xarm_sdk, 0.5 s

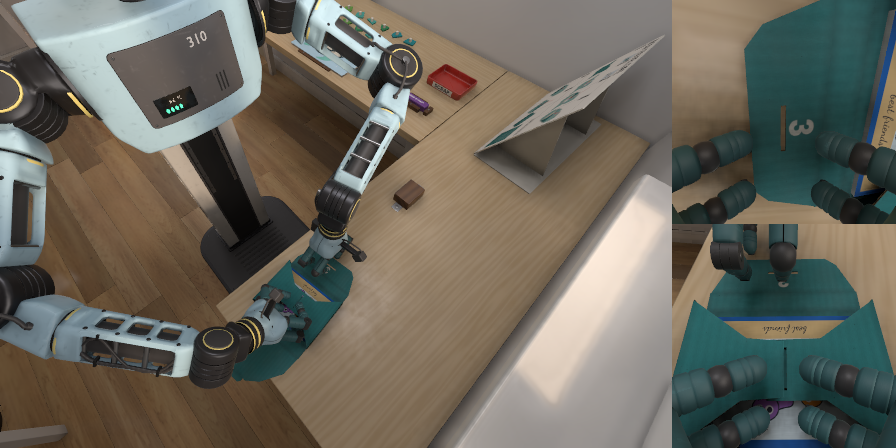R 468 -84 26, -12 70 -71, 99 17 0, 18, tips 19 -17 109, 19 17 109, -19 17 109, -19 -17 109. L 427 37 4, 0 -21 -98, 17 -96 20, 35, tips 19 26 110, 19 -26 110, -19 -26 110, -19 26 110. Base. Camera 658 -131 694, -37 33 -87, 66 75 0
right.set_servo_cartesian([468.3, -83.7, 26.4, -179.8, -45.0, 99.7])
right.set_gripper_position(135)
right.move_thumb(18.6, -17.3, 109.3)
right.move_index(18.6, 16.6, 108.6)
right.move_middle(-18.6, 16.6, 108.7)
right.move_ring(-18.6, -17.0, 109.0)
left.set_servo_cartesian([426.9, 36.9, 3.8, 168.2, 2.0, 9.4])
left.set_gripper_position(268)
left.move_thumb(18.7, 25.6, 110.2)
left.move_index(18.6, -25.9, 110.4)
left.move_middle(-18.6, -25.7, 110.1)
left.move_ring(-18.6, 25.6, 110.2)
base.move(0.0, 0.0, 0.0)

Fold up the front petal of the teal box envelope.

right.set_servo_cartesian([467.8, -83.5, 13.8, -179.9, -44.9, 99.8])
right.set_gripper_position(133)
right.move_thumb(18.6, -17.6, 108.6)
right.move_index(18.6, 16.9, 108.8)
right.move_middle(-18.6, 16.9, 108.8)
right.move_ring(-18.6, -17.2, 108.9)
left.set_servo_cartesian([427.5, 31.1, -0.4, 168.1, 1.8, 9.4])
left.set_gripper_position(271)
left.move_thumb(18.7, 25.8, 110.3)
left.move_index(18.6, -26.5, 110.4)
left.move_middle(-18.6, -26.0, 110.2)
left.move_ring(-18.6, 25.9, 110.3)
base.move(0.1, -0.1, 0.0)
